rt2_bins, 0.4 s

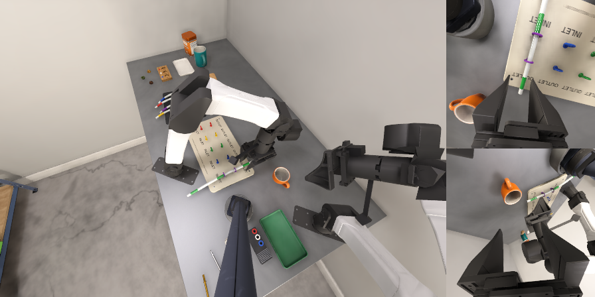R 150 -185 180, 25 66 -71, -72 62 32, 75. L 160 28 65, -16 7 -98, 65 75 -5, 41. Camera -98 23 628, 46 17 -87, 35 -94 0

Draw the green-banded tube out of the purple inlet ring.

0 128 129 128 129 127 131 0 129 131 123 132 127 127 147
